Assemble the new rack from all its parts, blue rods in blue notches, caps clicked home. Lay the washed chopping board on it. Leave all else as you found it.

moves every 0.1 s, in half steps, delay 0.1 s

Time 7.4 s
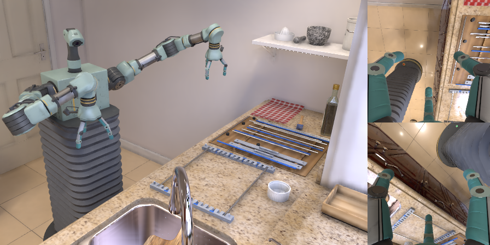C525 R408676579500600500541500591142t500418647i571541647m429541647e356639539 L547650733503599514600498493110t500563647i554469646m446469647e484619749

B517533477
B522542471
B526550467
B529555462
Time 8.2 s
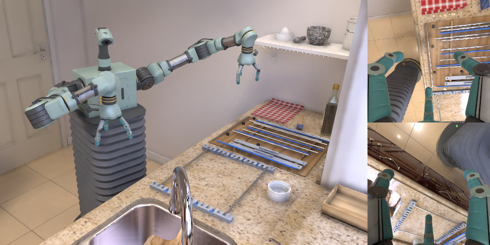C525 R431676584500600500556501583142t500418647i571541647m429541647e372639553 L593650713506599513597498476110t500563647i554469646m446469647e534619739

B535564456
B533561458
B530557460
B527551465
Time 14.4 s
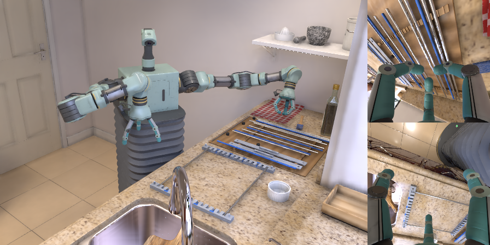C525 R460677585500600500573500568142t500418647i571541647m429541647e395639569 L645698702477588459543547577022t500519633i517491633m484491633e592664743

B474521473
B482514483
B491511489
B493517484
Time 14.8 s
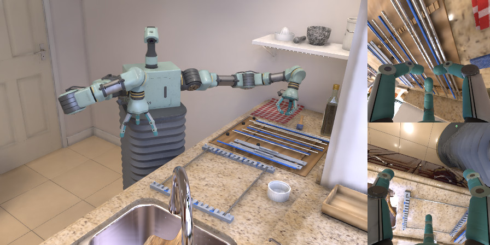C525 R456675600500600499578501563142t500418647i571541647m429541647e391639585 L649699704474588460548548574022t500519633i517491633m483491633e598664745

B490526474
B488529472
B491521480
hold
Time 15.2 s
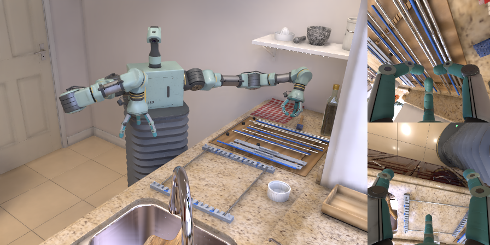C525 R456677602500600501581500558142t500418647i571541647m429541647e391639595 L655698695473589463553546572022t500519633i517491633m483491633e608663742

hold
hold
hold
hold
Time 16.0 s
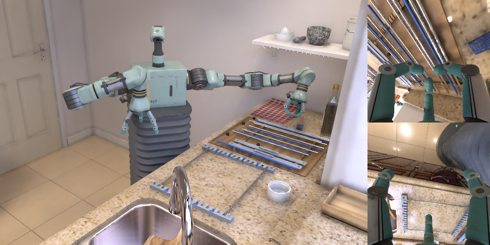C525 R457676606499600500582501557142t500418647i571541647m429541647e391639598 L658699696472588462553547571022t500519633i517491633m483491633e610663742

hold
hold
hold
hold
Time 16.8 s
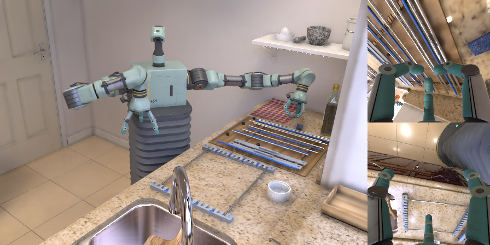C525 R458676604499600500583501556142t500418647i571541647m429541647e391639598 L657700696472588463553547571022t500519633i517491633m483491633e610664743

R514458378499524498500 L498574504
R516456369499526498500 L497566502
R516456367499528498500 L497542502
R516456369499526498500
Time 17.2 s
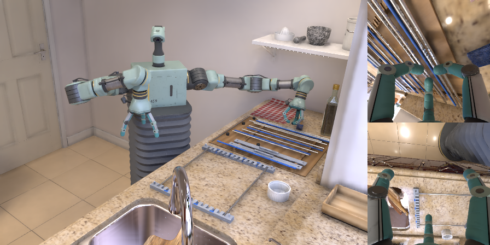C525 R460671587500600501589500546142t500418647i571541647m429541647e394633598 L657711696472588463553547571022t500519633i517491633m483491633e609669743

R512460385497524500500
R509468407497518500500
R505478441497512500500
hold
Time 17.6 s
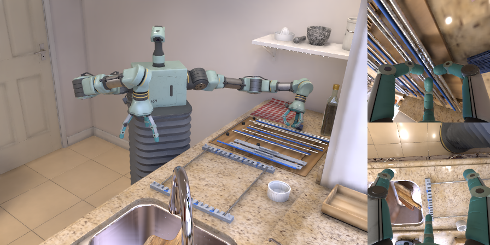C525 R463665568500600501594500534142t500418647i571541647m429541647e402627598 L657714696472588463553547571022t500519633i517491633m483491633e609670743

hold
R496496498
hold
hold
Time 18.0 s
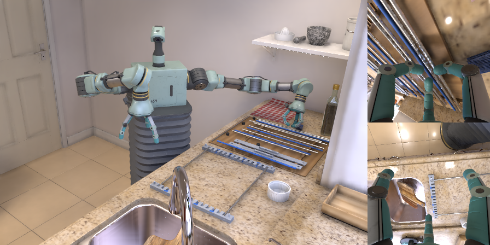C525 R464663564500600500595500532142t500418647i571541647m429541647e404625598 L657714696472588463553547571022t500519633i517491633m483491633e608670744

L496504501
L496512501500498500500
L494518499
L496518501
L496512501
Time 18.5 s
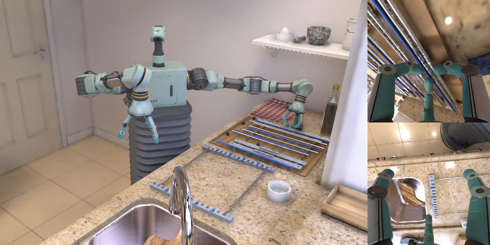C525 R464663564500600500595500532142t500418647i571541647m429541647e404625598 L657716696472588462553547571022t500519633i517491633m483491633e608671744

hold
hold
hold
Lt500496500i496502500m504502500
Lt500495500i495502500
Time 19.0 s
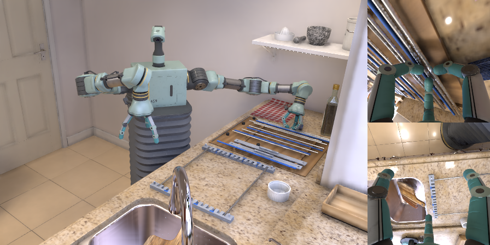C525 R464663564500600500595500532142t500418647i571541647m429541647e404625598 L657718696472588462552547571022t500519633i517491633m483491633e608672744

Lt500495500m505502500
Lt500496500i495502500m505503500
Lt500501500i496503500m504503500
Li496503500m504503500
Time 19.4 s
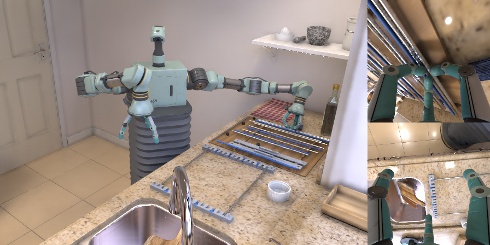C525 R464663564500600500595500532142t500418647i571541647m429541647e404625598 L657718696472588462552547571012t500514633i512493633m488493633e608672744

Li496503500m504503500
Li496502500m505503500
Li495502500m505503500
Lt500499500i499501499m501501499
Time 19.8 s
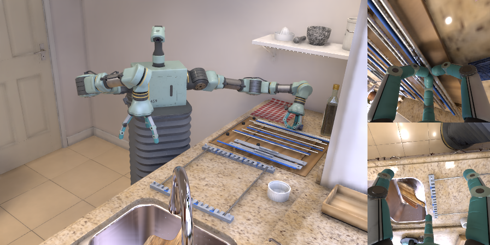C525 R463663564500600500595500532142t500418647i571541647m429541647e404625598 L657718696472588462552547571006t500516633i508496633m493496633e608672744

Lt500496498i497502496m503502496
Li496502496m504502496
L496494501t500495498i495503496m505503496
L496470501t500495498
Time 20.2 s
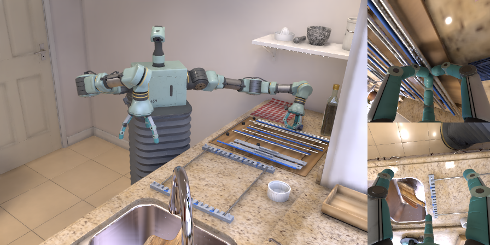C525 R464663564500600500595500532142t500418647i571541647m429541647e405625598 L657718696472588462552547571005t500515632i507496632m493496633e608672744

L489444496500502500500i494504496m506504496
L464424480500510497500t500494497i493504495m507504495
L431422457501520494500i492505494m508505494
L401442437500530493500
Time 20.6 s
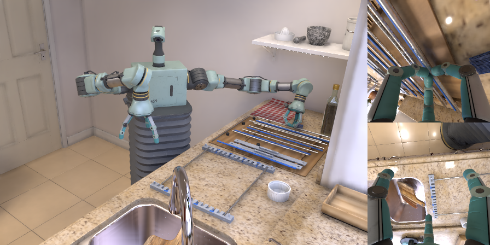C525 R464663564500600500595500532142t500418647i571541647m429541647e404625598 L656712695472588463553547571005t500515633i507496633m493496633e608670744

L382464422501536492500
L373482416501538492500
L367492413501540492500
L364494413500540493500
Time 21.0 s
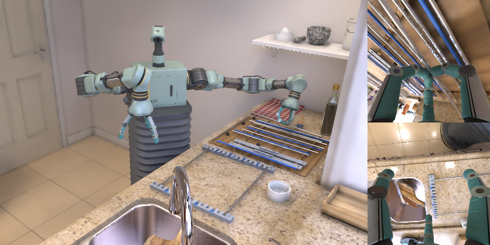C525 R463663564500600500595500532142t500418647i571541647m429541647e404625598 L641706685470590468566544561004t500514633i506495633m494496633e607671747

L364494413500540493500
L364494413500540493500e518466471
L366496411501540492500e525438463
L364496413501540492500e529418452
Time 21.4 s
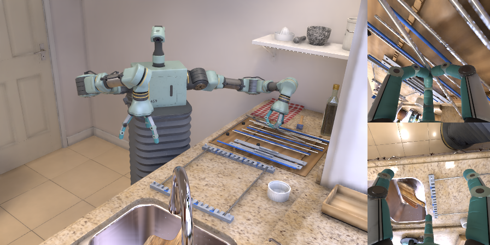C525 R464663564500600500595500532142t500418647i571541647m429541647e405625598 L622705671468592475579540547004t500514633i506495633m494496633e608672745

L363498411500538493500e532404437
L363496411500538493500e531400416
L362498409501538494500e527398398
L362498409501540494500e525408375
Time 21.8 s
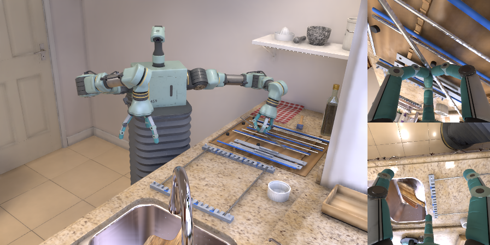C525 R464663564500600500595500532142t500418647i571541647m429541647e405625598 L603705658469593483589535530004t500514633i506495633m494496633e612659738

L362498409501540494500e515414362
L362498409500540493500
L361498408500540493500
L364496408500540493500
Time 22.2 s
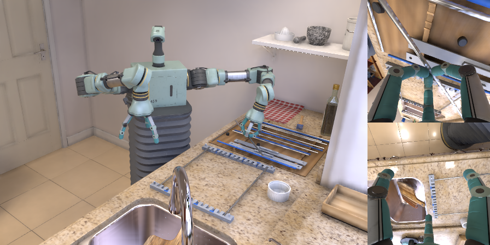C525 R464663564500600500595500532142t500418647i571541647m429541647e405625598 L583705644470595490594531512004t500514633i506495633m494496633e615646719

L364496408500540493500
L364496408500540493500e453444321
L363498411500540493500
L363498411501540492500
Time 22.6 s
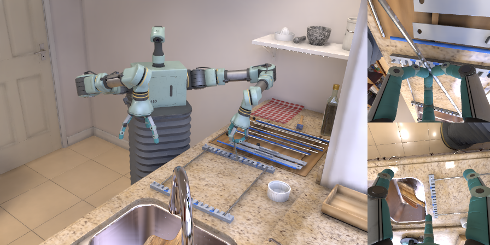C525 R464663564500600500595500532142t500418647i571541647m429541647e405625598 L564705630472596497596527492004t500514633i506495633m494496633e612636694

L363498414501540492500
L363496411501538492500
L363496411500538493500
L364496413500538493500
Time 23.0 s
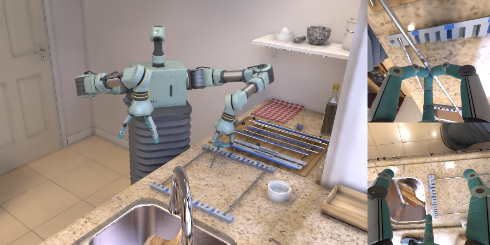C525 R463663564500600500595500532142t500418647i571541647m429541647e404625598 L544705617477597503593523473004t500514633i506495633m494496633e601631668

L366500414500540493500
L368512417500540493500
L377528423500536493500
L409548444500526493500
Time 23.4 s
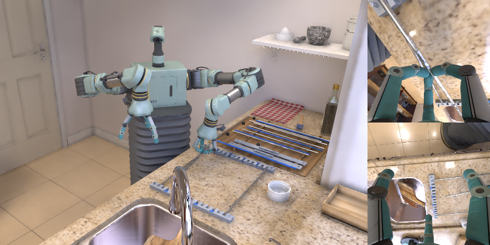C525 R463663564500600500595500532142t500418647i571541647m429541647e404625598 L525706603482598508587520454004t500514633i506495633m494496633e583629647

L443560466499516496500
L475552487
hold
hold
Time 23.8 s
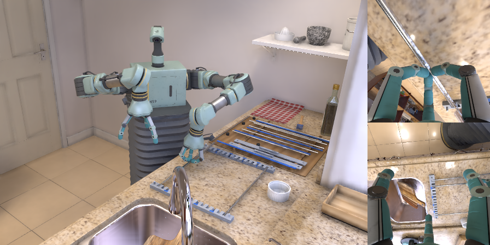C525 R463664564500600500595500532142t500418647i571541647m429541647e404625598 L513714595486598510581518444004t500514633i506495633m494496633e570634636

hold
hold
hold
hold
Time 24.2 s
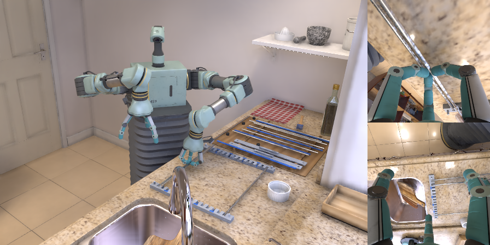C525 R463663564500600500595500532142t500418647i571541647m429541647e404625598 L513715595486598510581517444004t500514633i506495633m494496633e570635635

hold
L502498503
L504500502
hold
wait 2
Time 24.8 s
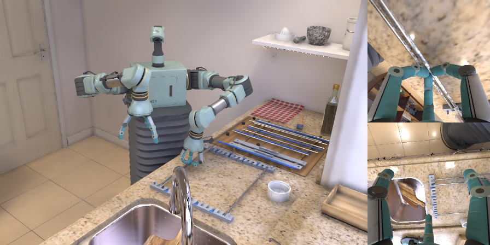C525 R463663564500600500595500532142t500418647i571541647m429541647e404625598 L513716595486598510581517444004t500514633i506495633m494496633e570635636

hold
L502504506e500502500
L502512509e499506498
L502516509498500501500e503508500
L500516507
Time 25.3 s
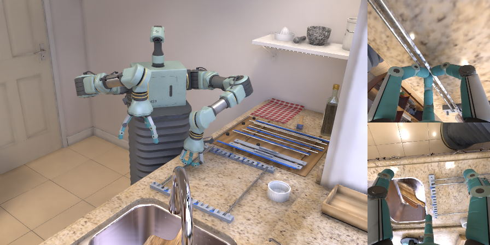C525 R463663564500600500595500532142t500418647i571541647m429541647e404625598 L514717595486598510581517444004t500514633i506495633m494496633e570635636

L498510501
L497508500
L496506498
L497506500498500501500
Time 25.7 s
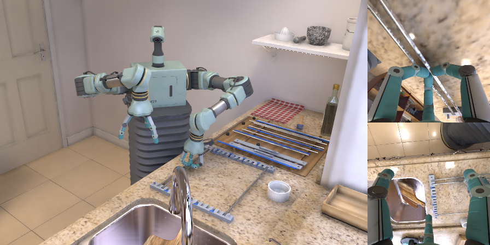C525 R463663564500600500595500532142t500418647i571541647m429541647e404625598 L513719595485598509581518444004t500514633i506495633m494496633e571636636

L498506501
L501504502497498502500
L502502503
hold
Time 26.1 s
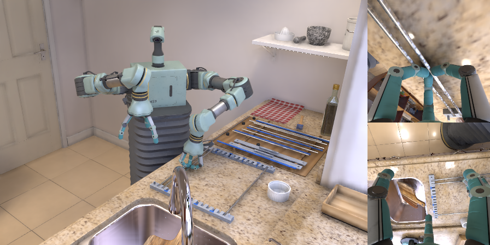C525 R463663564500600500595500532142t500418647i571541647m429541647e404625598 L513720595485598509581518444004t500514633i506495633m494496633e571637635

hold
hold
L500498503i494505494m507505494
Lt500497498i498502496m503502496
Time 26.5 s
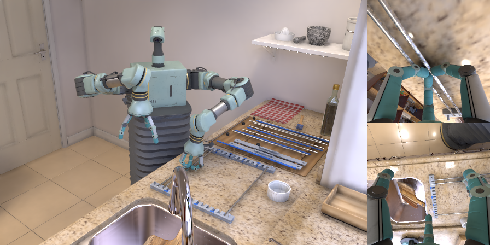C525 R463663564500600500595500532142t500418647i571541647m429541647e404625598 L513721595484598508581518445004t500514633i506495633m494496633e571638636

Lt500502499i505498499m495498498
Lt500505500i510495500m490495500
Lt500506501i510495501m490495501
Lt500504501m492496501
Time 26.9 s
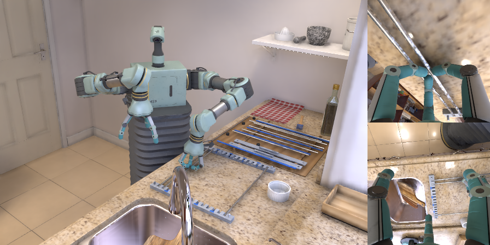C525 R463663564500600500595500532142t500418647i571541647m429541647e404625598 L513721595484598508581518445014t500517632i511493632m489493632e571638636

hold
hold
L500492503
L500470503
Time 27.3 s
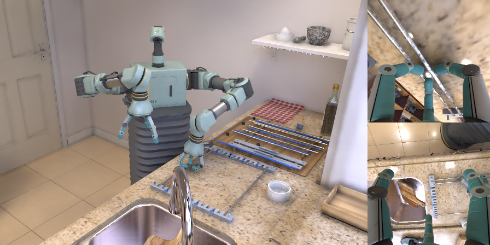C525 R463663564500600500595500532142t500418647i571541647m429541647e404625598 L513721595484598508581518445023t500520633i516490632m483490632e571638636

L505442506
L526418518500492500500
L553408533500482500500
L587426554500470500500
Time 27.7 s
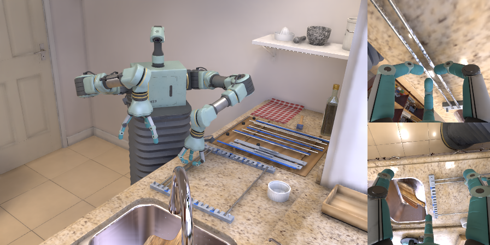C525 R463663564500600500595500532142t500418647i571541647m429541647e404625598 L515713596484598508582518446024t500520633i517490633m483490632e572634637

L611452569500462500500
L628478578502458499500
L635492580502456499500
L636496582502454499500
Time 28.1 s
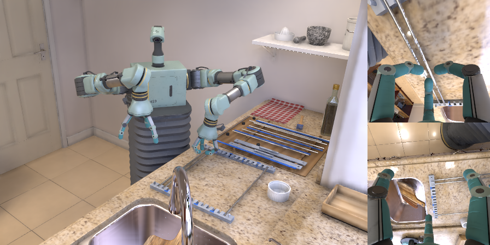C525 R463663564500600500595500532142t500418647i571541647m429541647e404625598 L530706605483598505591517462024t500520633i517490633m483490632e586628650

L636498582502454499500
L635498583502454499500e584508629
L635498583502454499500
L635498583502454499500
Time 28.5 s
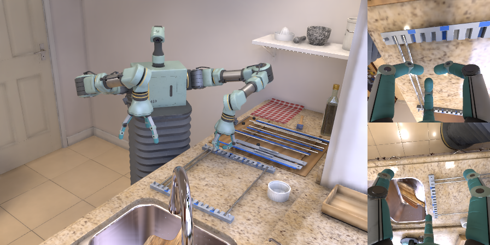C525 R463663564500600500595500532142t500418647i571541647m429541647e404625598 L551706617483598501597517485024t500520633i517490633m483490632e601629669

L635498583503454498500
L633498581503454498500
L633498581503454498500e543550638
L633498581500454497500
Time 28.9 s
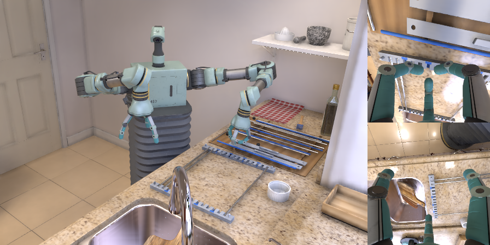C525 R463663564500600500595500532142t500418647i571541647m429541647e404625598 L571706630483599498598517508024t500520633i517490633m483490632e611632691

L633498581500454497500
L633498581500454497500
L633498581503454498500
L633498581503454498500
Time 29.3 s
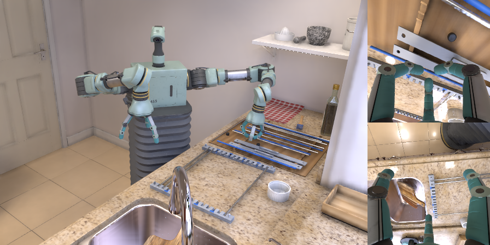C525 R464663564500600500595500532142t500418647i571541647m429541647e404625598 L592706642485599494593516531024t500520633i517490633m483490632e615641712

L633498581503452498500
L633498581502452499500
L633496581502454499500
L633496581502454499500
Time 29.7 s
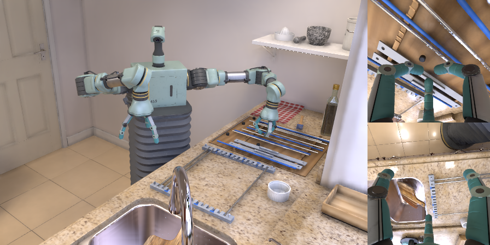C525 R464663564500600500595500532142t500418647i571541647m429541647e404625598 L612706654487599491583516553024t500520633i517490633m483490632e614650728

L633498581503454498500
L631510581503454498500
L621524576502458496500
L590546557500468497500
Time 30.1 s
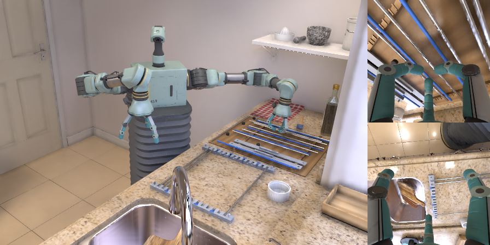C525 R464663564500600500595500532142t500418647i571541647m429541647e404625598 L632706666489599490568515572024t500520633i517490633m483490632e613656736

L555558536500480497500
L525550519
hold
hold
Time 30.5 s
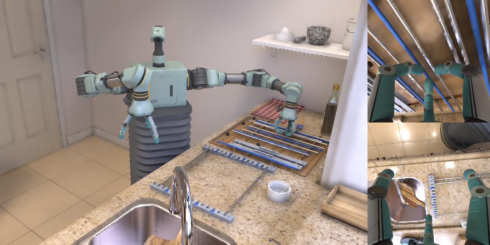C525 R464663564500600500595500532142t500418647i571541647m429541647e404625598 L642714671491599489560514579024t500520633i517490633m483490632e612658739

hold
hold
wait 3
L494494499
hold
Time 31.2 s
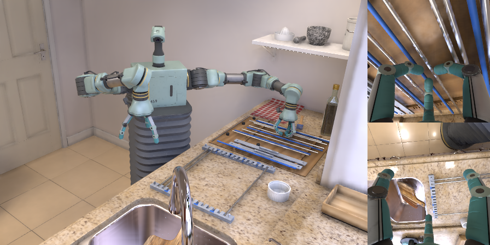C525 R464663564500600500595500532142t500418647i571541647m429541647e404625598 L642716672492599489560514579024t500520633i517490633m483490632e611658740

hold
hold
hold
L497504502
L497512502
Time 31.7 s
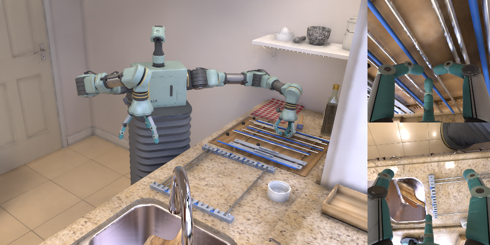C525 R464663564500600500595500532142t500418647i571541647m429541647e404625598 L641715671492599489560514579024t500520633i517490633m483490632e611658740

L497518502
L497518502
L497512502
L497506502
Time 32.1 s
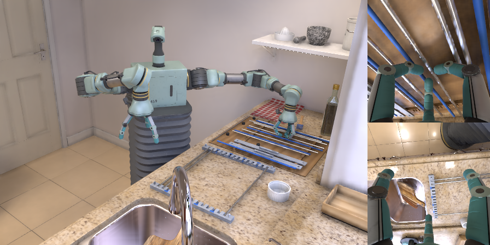C525 R464663564500600500595500532142t500418647i571541647m429541647e404625598 L641718671492599489560514579024t500520633i517490633m483490632e611659740

hold
hold
hold
Lt500494500i496503500m504502500
hold
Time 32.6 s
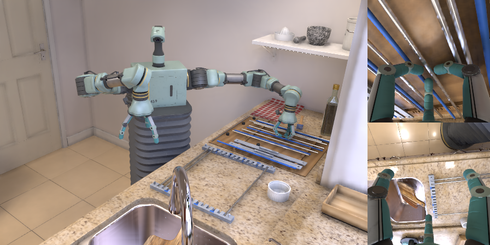C525 R464663564500600500595500532142t500418647i571541647m429541647e404625598 L641719671492599489560514579024t500520633i516490632m483490632e611659740

Lt500494500m504502500
Lt500500499i496502500m504502500
Lt500501499i496502500m504502500
Li496502500m504503500
